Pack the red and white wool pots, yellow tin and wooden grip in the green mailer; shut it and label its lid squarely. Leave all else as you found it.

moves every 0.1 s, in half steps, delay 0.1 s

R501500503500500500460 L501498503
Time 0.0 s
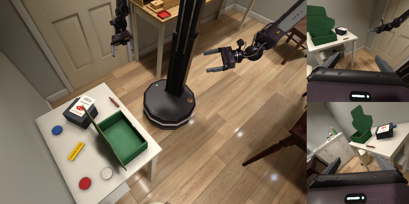C555 R459661448513526404407536497110e452577557 L569645414406533506505496600110e653545412

R499500497502498501460
R498504492504496505460
R497510479508492510500
R495518463513488513500
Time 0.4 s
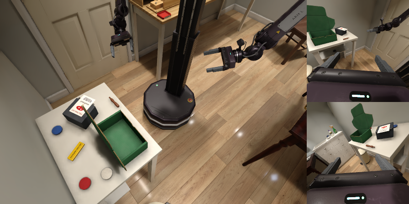C555 R459663446515529406405532495095e450577555 L569645415406533506505496600110e653544412

R491522451517486518460
R489526446520484520460 L500500500
R488530440522482521472
R488532433521480523500
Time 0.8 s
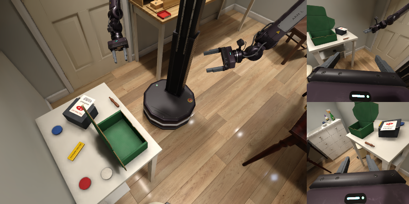C555 R456669433521545413403519487038e444581546 L569645414406533506505496600110e653544412

R488534426520480520500
R484538421521482518500
R484540417520482517500
R485540415518480516500
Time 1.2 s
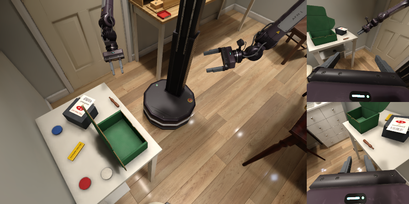C555 R453677415525561425404508474038e442590528 L569645414406533506505496600110e653544412

R485538419515482514500
R486534425512484510500
R489526443509488508500
R492516464506494506500
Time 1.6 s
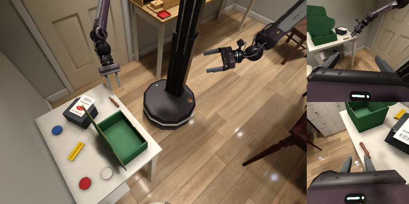C555 R450685398528570434407502463038e442594506 L569645414406533506505496600110e653544412

R498508485503496502500
hold
hold
hold
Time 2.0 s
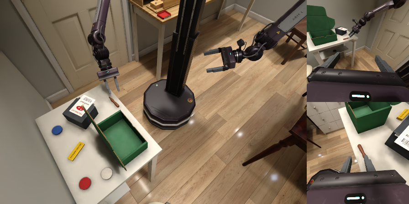C555 R450687396528571436408502461038e442594502 L569645414406533506505496600110e653544412

hold
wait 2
R500498504
hold
hold
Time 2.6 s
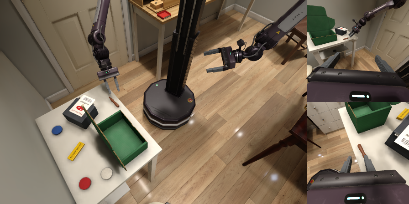C555 R450687396528571436408502461038e442594502 L569645414406533506505496600110e653544412

hold
R504500498503498502500
R506504490507496504500
R506514473507492507500
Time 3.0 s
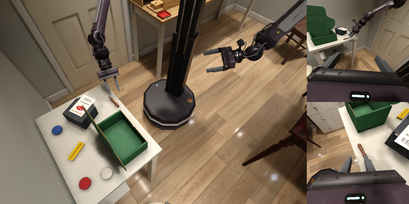C555 R450687395528573438408502460038e442594500 L569645414406533506505496600110e653544412

R502526459507490507500
R495532459
R488530471499498502500e519492429
R490522486497498501500e512490448
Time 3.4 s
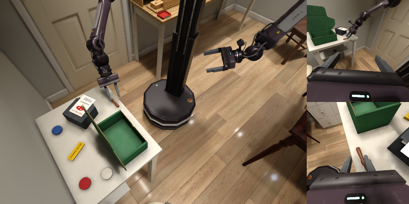C555 R450693387529576442410501456038e446593484 L569645414406533506505496600110e653544412

R493512496e512494467
R499506502
hold
hold
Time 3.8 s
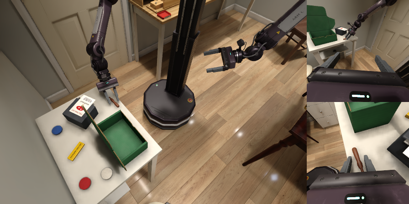C555 R449696385529576442411500455038e448593480 L569645414406533506505496600110e653544412

R499498502500500500471
hold
R501498503
hold
